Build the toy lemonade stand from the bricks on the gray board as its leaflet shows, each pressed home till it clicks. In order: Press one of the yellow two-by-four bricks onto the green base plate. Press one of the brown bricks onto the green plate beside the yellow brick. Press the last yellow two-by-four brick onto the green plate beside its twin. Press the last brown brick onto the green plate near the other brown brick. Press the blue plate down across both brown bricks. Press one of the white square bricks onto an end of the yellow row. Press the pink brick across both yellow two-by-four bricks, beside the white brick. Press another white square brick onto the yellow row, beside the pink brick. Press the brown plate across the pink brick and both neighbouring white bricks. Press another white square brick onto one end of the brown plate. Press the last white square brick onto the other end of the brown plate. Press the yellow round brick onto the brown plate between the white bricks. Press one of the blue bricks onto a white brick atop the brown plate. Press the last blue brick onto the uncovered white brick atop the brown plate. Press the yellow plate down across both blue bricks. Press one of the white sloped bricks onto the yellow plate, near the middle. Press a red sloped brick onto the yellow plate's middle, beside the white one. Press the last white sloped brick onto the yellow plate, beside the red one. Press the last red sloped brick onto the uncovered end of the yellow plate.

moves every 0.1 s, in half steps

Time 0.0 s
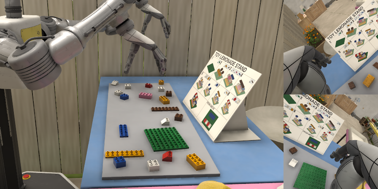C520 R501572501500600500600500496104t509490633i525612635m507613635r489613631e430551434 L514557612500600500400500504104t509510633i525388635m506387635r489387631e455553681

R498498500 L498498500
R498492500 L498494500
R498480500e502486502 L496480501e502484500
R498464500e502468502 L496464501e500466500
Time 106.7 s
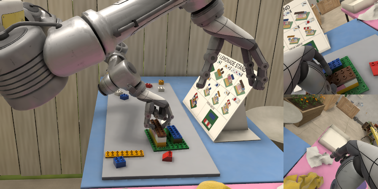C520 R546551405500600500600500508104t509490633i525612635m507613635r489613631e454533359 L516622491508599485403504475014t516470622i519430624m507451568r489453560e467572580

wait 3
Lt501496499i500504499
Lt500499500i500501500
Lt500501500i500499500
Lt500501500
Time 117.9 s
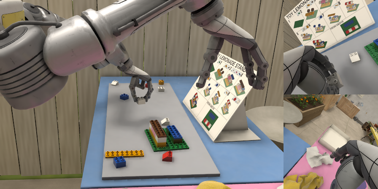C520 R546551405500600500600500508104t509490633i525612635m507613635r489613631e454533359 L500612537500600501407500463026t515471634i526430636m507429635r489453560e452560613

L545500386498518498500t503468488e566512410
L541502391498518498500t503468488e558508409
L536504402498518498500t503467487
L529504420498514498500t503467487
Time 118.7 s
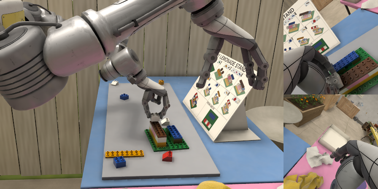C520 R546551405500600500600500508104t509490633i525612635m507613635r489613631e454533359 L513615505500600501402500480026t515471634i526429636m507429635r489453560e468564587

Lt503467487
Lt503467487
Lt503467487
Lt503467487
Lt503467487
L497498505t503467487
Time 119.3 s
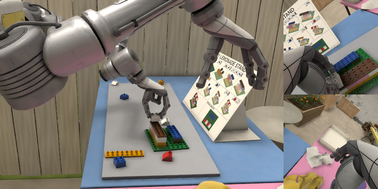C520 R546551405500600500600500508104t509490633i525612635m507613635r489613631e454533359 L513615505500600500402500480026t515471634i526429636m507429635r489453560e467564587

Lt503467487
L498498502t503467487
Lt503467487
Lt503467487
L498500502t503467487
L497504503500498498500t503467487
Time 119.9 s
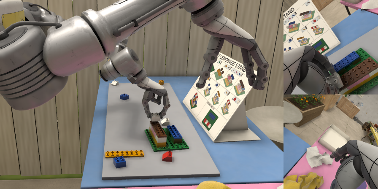C520 R546551405500600500600500509104t509490633i525612635m507613635r489613631e454533359 L513615505500600500402500480026t515471634i526429636m507429635r489453560e467564588

L497506503500496498500t503467488
L498506502t503467488
L498506500t503467487
L496506501t503467488
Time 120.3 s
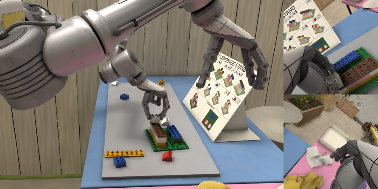C520 R546551405500600500600500509104t509490633i525612635m507613635r489613631e454533359 L513617505501600500402501478026t515471634i526429636m507429635r489453560e467565587

L497504503t503468488
Lt503468488i498517494
Lt503468488
Lt503468488
Lt503468488
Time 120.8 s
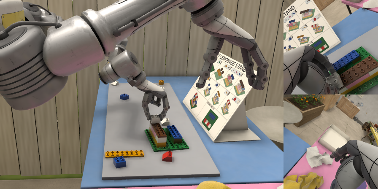C520 R546551405500600500600500509104t509490633i525612635m507613635r489613631e454533359 L513617505501600500402501478026t515471634i526430635m507429635r489453560e467566587

L498506500t503467488
L498514500t503467488
L497518503t503467488
L498520502t503467487i497517494e500504498
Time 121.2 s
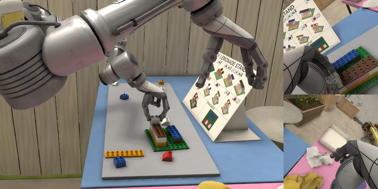C520 R546551405500600500600500509104t509490633i525612635m507613635r489613631e454533359 L513618505501600500402501478025t515471634i526430635m507429635r489453560e466566587

Lt503466487i497518494
Lt503469489i498516495m499514494
L497512503t501485496i499507498m500507498
L497506503t500500501i501500500m500500501
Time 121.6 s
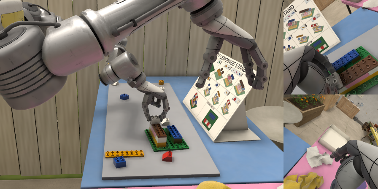C520 R546551405500600500600500509104t509490633i525612635m507613635r489613631e454533359 L513618505501600500402501478026t515471634i526430635m507429635r489453560e467565587

L496502501t500501500i500499500m500499500
L496498501
L496494501t500500499i500499500m500499499
Lt500501500i500498500m500499500
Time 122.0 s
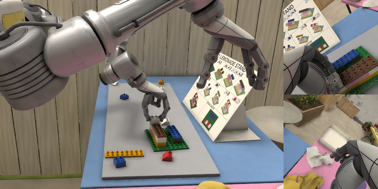C520 R546551405500600500600500509104t509490633i525612635m507613635r489613631e454533359 L513618505501600500402501478030t515474634i526428635m507427635r489453560e467565587

Lt499504500i500494500m500495500r500501502
L498498502t499506500i499493500m500493500r500502505
Lt499504500m500495500r500501506
Li500498500r500501506
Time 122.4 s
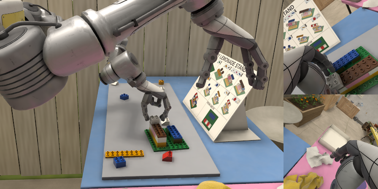C520 R546551405500600500600500508104t509490633i525612635m507613635r489613631e454533359 L513618505501600500402501478042t514479634i525421636m507421635r489455565e467565587

L497486505r500501505
L498470509t500499500r500502504
L501462534500502500500r500501503
L506466566e480470560
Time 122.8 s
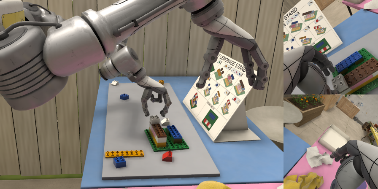C520 R546551405500600500600500509104t509490633i525612635m507613635r489613631e454533359 L513613508501600500402501479042t514478634i526420636m507421635r489456570e466562591

L508478594500502500500e465470581
L510488612500504500500e451472593
L510496621e441474593
L511502623500502500500e435474588
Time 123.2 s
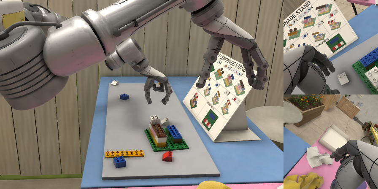C520 R546551406500600500600500509104t509490633i525612635m507613635r489613631e454533359 L515610528501600500402501481042t514478634i526420636m507421635r489456571e456556610

L511504623500504500500
L510508621
L510508621500502500500
L510510621500504500500e434470555
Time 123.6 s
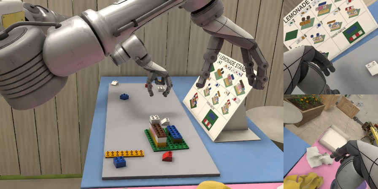C520 R546551405500600500600500508104t509490633i525612635m507613635r489613631e453533359 L518612555500600500401500483042t514478634i526420636m507421635r489456571e440551626

L510510621e440468546
L510510621500502500500e443472539
L510512621500504500500
L512512620
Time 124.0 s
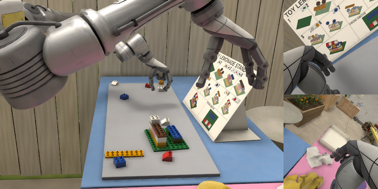C520 R546551406500600500600500509104t509490633i525612635m507613635r489613631e454533359 L521615584500600500401500487042t514478634i526420636m507421635r489456571e427544636

L512514620500502498500
L510514619502502498500
L510514619502502500500e482486510
Re505502505 L510516619500504500500e489484505
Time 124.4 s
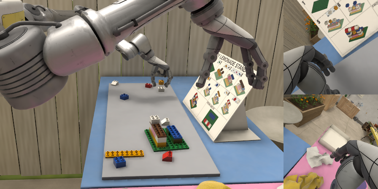C520 R546551406500600500600500508104t509490633i525612635m507613635r489613631e454533359 L524618611500600500401500489042t514478634i526420636m507421635r489456571e420540640

L509516608e494490501
L508514594502502498500
L504520567
L503516540
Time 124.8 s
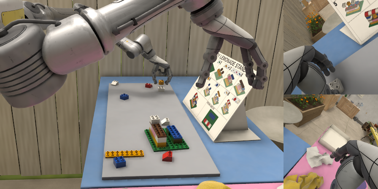C520 R546551406500600500600500508104t509490633i525612635m507613635r489613631e453532359 L527622631500600500400500491042t514478634i526420636m507421635r489456571e419539640

L500510518
hold
hold
hold
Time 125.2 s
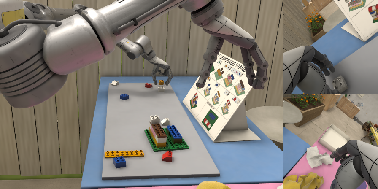C520 R546551406500600500600500509104t509490633i525612635m507613635r489613631e453532359 L527624634500600500400500491042t514478634i526420636m507421635r489456571e419540640

hold
hold
L499498496
L499498494
hold
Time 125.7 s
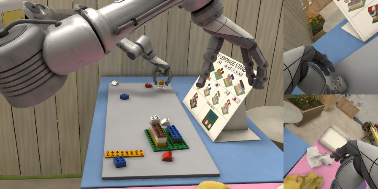C520 R546551406500600500600500508104t509490633i525612635m507613635r489613631e453532359 L527624633500600500400500491042t514478634i526420636m507421635r489456571e419540640

hold
L498500500
L498512500
L498524500
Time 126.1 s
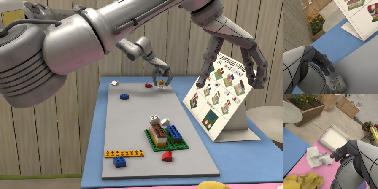C520 R546551406500600500600500509104t509490633i525612635m507613635r489613631e453532359 L527626633500600500400500491042t514478634i526420636m507421635r489456571e419541640

L498526498
L498524498t500499500i500502500m500501500
L498514500500500500500t501495500i500506500m500505500
L498504500t501492500i500509500m500508500
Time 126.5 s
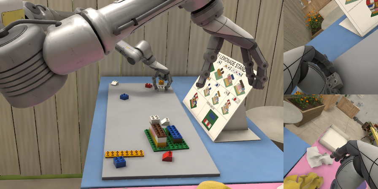C520 R546551406500600500600500509104t509490633i525612635m507613635r489613631e453532359 L527630634500600500400500491035t514475634i526424636m507424635r489456571e420544639

L498500498t502490500i500510500m500510500
Lt501491500i500506500m500504500
Lt500495499i499504499
Lt502482494i498510496m499508496r500500497
L498498498t503470488i497516494m499514493
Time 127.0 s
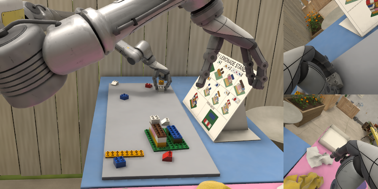C520 R546551406500600500600500508104t509490633i525612635m507613635r489613631e453532359 L527630634500600500400500491027t515471634i526428636m507428635r489456571e420544639

L498484492t504466487i497518494m499515493r500500497
L498466480t504466487i498518494m499516494r500500497
L494460454t503466487r500500497
L492462426500498500500t503466487r500500497
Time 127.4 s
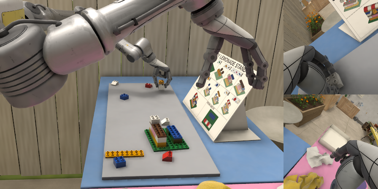C520 R546551406500600500600500509104t509490633i525612635m507613635r489613631e453532359 L527625628500600500400500491026t515470634i526429635m506429635r489456566e419542640

L493466401t503466487r500499497
L494470387500498500500t503466486r500499497e519500492
L492474381t503466486i497518494r500499497e528504488
L492476381498498502500t503466487
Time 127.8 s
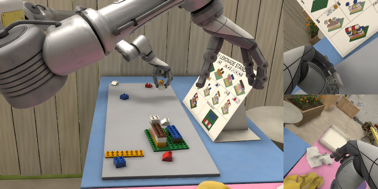C520 R546551406500600500600500508104t509490633i525612635m507613635r489613631e454532359 L525619608501600501401501489026t515470634i526429635m506429635r489455563e422542639

L492478381498498502500t503467487r500499498
L490480381500498500500t503467487
L490482381500498500500t503467487r500499499
L492482381t503467487e559524460
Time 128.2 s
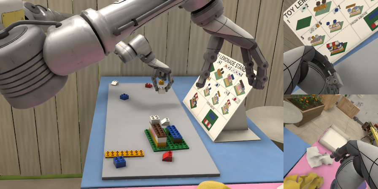C520 R546551406500600500600500509104t509490633i525612635m507613635r489613631e454532359 L523614579500600501401501487026t515470634i526429635m506429635r489454560e431547633

L492482381500498500500t503467487e565520453
L490484381t503467487e568520446
L490484379498498502500t502467487e572522437
L492486381498498502500t502467487e571524431
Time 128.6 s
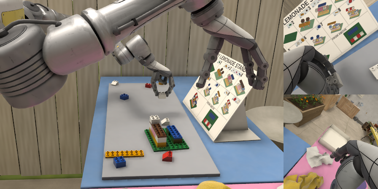C520 R546551405500600500600500508104t509490633i525612635m507613635r489613631e453532359 L522611552500600500401500485026t515470634i526429635m506429635r489454560e445552622

L490488381500498500500t502467487e571522423
L490486381t502467487e569520415
L490488381500498500500t502467487e566520408
L492490381t502467487e561514405
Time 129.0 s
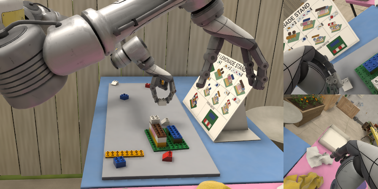C520 R546551405500600500600500508104t509490633i525612635m507613635r489613631e453532359 L520609526500600500401500483026t515470634i526429635m506429635r489454560e460556604

L492490381500498500500t502467487e557512397
L490492381t502467487e550514393
L491498383500498500500t502467487e541514391
L491502385t502467487e533512390
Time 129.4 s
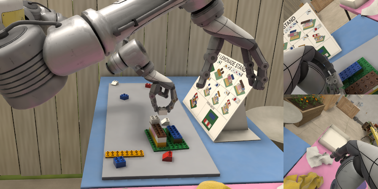C520 R546551405500600500600500508104t509490633i525612635m507613635r489613631e453532359 L519607502500600501402500482026t515470634i526429635m506429635r489454560e471559581

L490514400500498498500t501467487e523516399
L491526420t501467487e511520420
L494530456t501467487e502522452
L497528486t501467487e498516482
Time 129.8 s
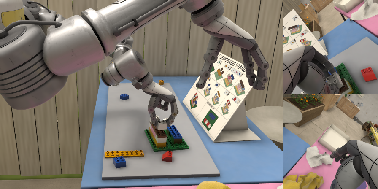C520 R546551405500600500600500508104t509490633i525612635m507613635r489613631e453532359 L518613481500600501402500481026t515470634i526429635m506429635r489454560e474562564

L498516500t501467487
L498504502498500500500t501467487
Lt501467487
Lt501467487
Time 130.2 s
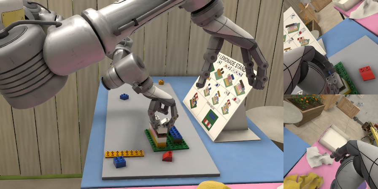C520 R546551405500600500600500509104t509490633i525612635m507613635r489613631e453532359 L518615481500600500402500481026t515470634i526429635m506429635r489454560e474563564

Lt501467487
Lt501467487
L497498505t501467487
L497498507t500467487
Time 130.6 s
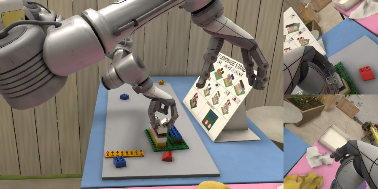C520 R546551405500600500600500508104t509490633i525612635m507613635r489613631e453532359 L518615481500600500402500481026t515470634i526429635m506429635r489454560e474564564

Lt500467487
Lt500467487
Lt500467487
Lt500467487
Lt500467487
L496500501t500467487
L496504501502498500500t500467487
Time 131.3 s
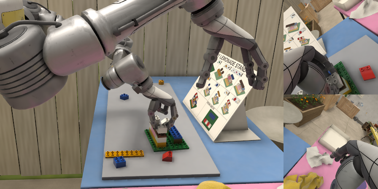C520 R546551405500600500600500508104t509490633i525612635m507613635r489613631e453532359 L518615482500600500402500480026t515470634i526429635m506429635r489454560e473564564

L496506501t500467487
L498506500t500467487
L498506502t500467487
L498504502t499467487
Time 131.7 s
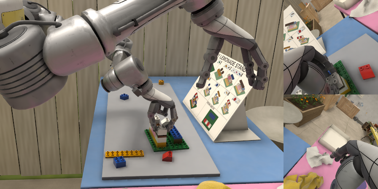C520 R546551405500600500600500508104t509490633i525612635m507613635r489613631e453532359 L518617481500600501402500480026t515470634i526429635m506429635r489454560e473565564

Lt499467487
Lt499467487
Lt499467487
Lt499467487
L497504503t499467487
L497510503t499467487
L498516502t499467487
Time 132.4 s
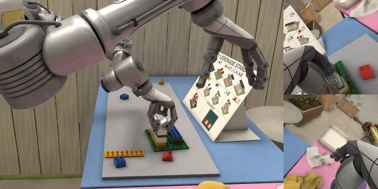C520 R546551405500600500600500509104t509490633i525612635m507613635r489613631e454532359 L517617481500600501402500480026t515470634i526429635m506429635r489454560e473565564

L498520502t499467487
L497516503t499467487
Lt499467487
L498514502t502479494i499511497m500510497
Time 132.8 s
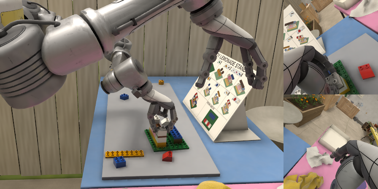C520 R546551405500600500600500509104t509490633i525612635m507613635r489613631e454532359 L518618481500600501402501480025t515471634i526429635m506429634r489454560e473566563

L498508502t500496500i500502500m500502500
L497502503t500501500i500499500m500499500
L497500503
L497496503i500499500m500499500
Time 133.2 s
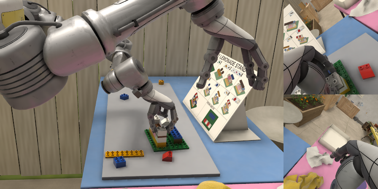C520 R546552405500600500600500508104t509490633i525612635m507613635r489613631e454532359 L518618481500600501402500480030t515473634i526428635m506428635r489454560e473566563

Lt500500499i500499500m500499500
Lt500503500i500496500m500496500
Lt499507500i500493500m500493500r500502504
Lt499505500r500501506
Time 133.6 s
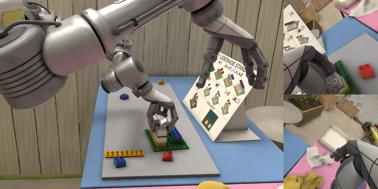C520 R546551405500600500600500509104t509490633i525612635m507613635r489613631e453532359 L517618482500600501402500480037t514476634i526423635m506423635r489454561e473565564

Li500497500m500497500r500501507
L498492502r500501506
L498474509r500501505
L500464529r500501503e504478526
